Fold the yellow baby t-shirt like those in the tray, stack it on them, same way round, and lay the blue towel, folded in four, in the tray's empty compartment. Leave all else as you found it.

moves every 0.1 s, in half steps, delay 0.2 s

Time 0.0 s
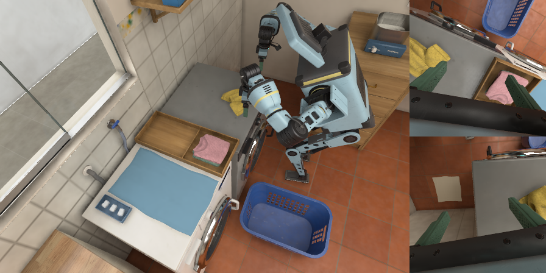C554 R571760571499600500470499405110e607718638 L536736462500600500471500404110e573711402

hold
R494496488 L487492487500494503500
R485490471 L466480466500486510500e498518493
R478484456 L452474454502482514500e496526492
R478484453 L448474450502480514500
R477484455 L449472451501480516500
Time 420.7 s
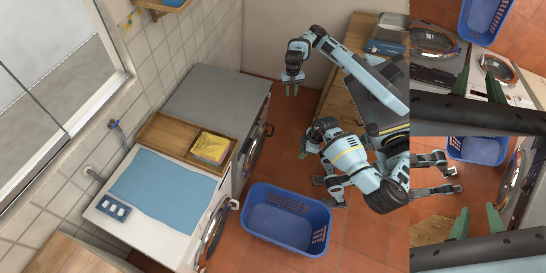C554 R602756496506597476400507502031e640719572 L593753399479598501473495404031e633709331

B477522491
B483516494
B490509496
hold
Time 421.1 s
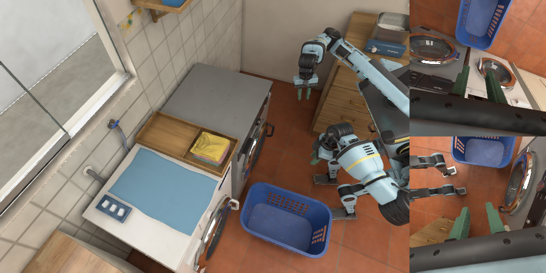C554 R616756487506597476400507505031e659719560 L603753390479598501470495405031e643709320

hold
hold
hold
hold
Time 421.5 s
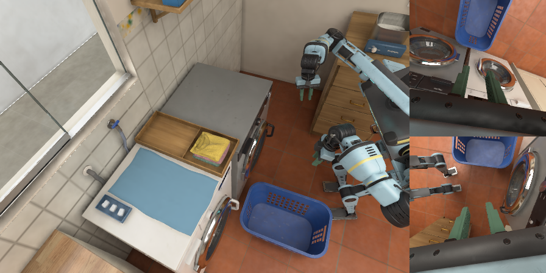C554 R616756488506597475400507506031e660719560 L603754391479598501469495405031e643709319

hold
hold
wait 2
B499503499
B498505499
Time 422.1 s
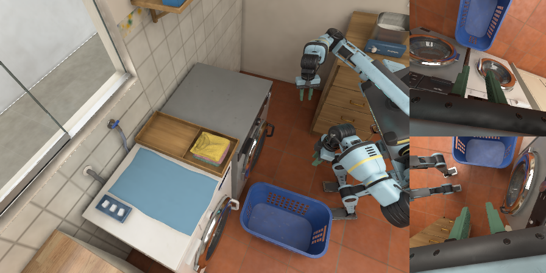C554 R616756488506597475400507506031e660719560 L604753391479598501469495405031e643709319

B498507498
B497508498
B497509498
B497508498
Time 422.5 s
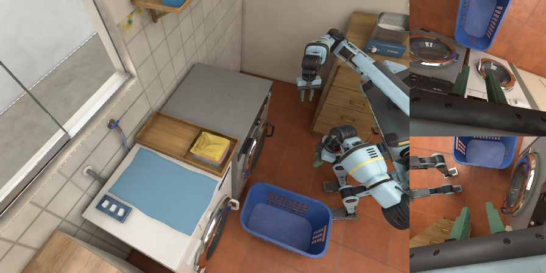C554 R617756486506597475400507506031e661719558 L604753389479598501469495405031e644709318

B498507498
B498505499
hold
hold
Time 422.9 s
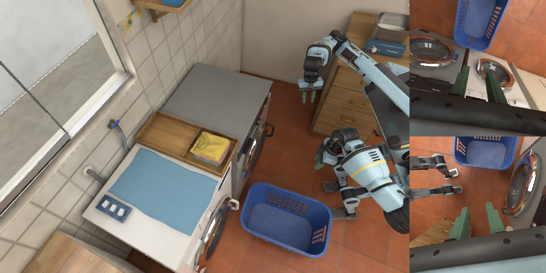C554 R619756483505597475400507507031e663719555 L605753386479598501469495405031e644709315

hold
B500501499
hold
B500502500
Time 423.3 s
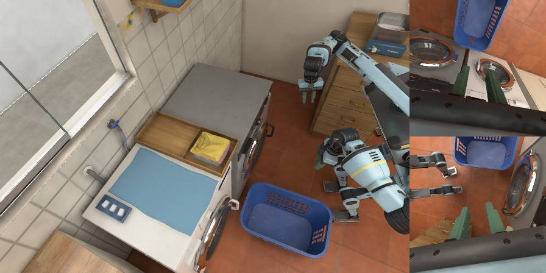C554 R619756483505597475401507507031e663719554 L605753386479598501468495405031e644709314

B499502500
B499502499
B499502499
B499503499
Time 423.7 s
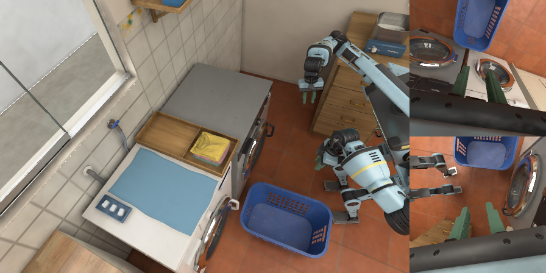C554 R619756482505597475401507507031e664719554 L605753385479598501468495405031e644709313

B499503500
B499503499
B499504499
B499504499
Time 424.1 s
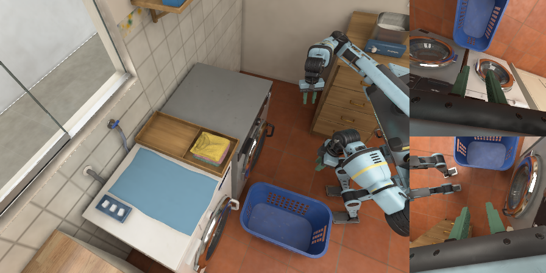C554 R619756481505597475401507507031e664719553 L605753384479598502468495405031e644709313

B499504499
B498504499
B498504499
B498505499
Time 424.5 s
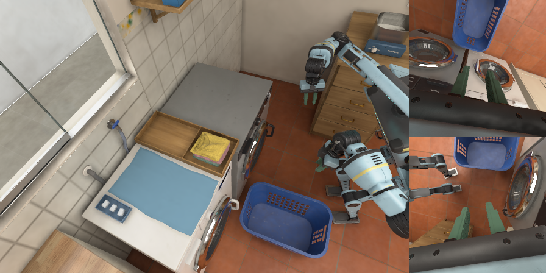C554 R620756480505597475401507508031e665719551 L605753383479598502468495405031e644709311

B499505499
B499505499
B498505499
B498505498
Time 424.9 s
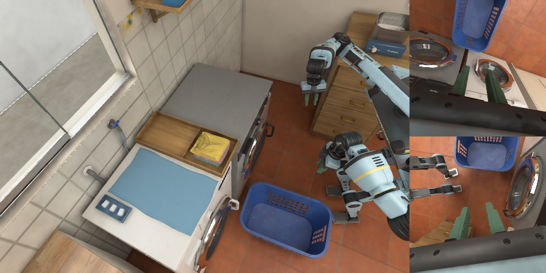C554 R621756478505597475401507508031e666719549 L606753381479598502468495406031e644709309

B498505498
B498505499
B498505499
B498505499
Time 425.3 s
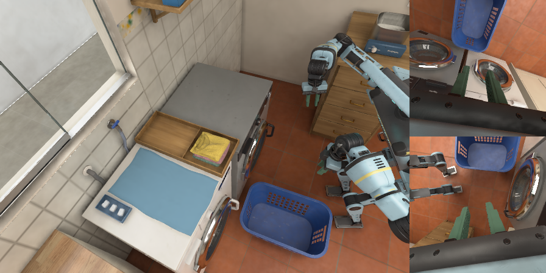C554 R622756476505597475401507508031e667719547 L607753379479598502467495406031e644709307

B498505499
B499505499
B499505498
B498505498
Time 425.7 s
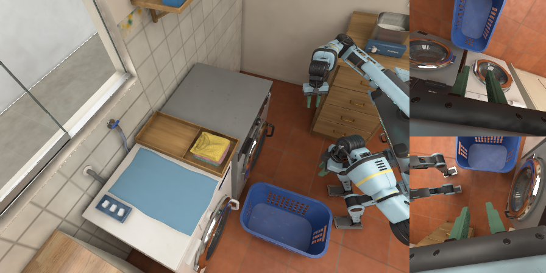C554 R623756474505597475401507509031e668719545 L607753377479598502467495406031e645709305

B500499500
hold
hold
hold
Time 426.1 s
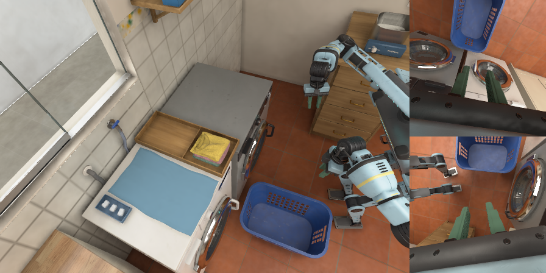C554 R623756473505597475401507509031e669719544 L607753377479598502467495406031e645709305

hold
hold
hold
hold
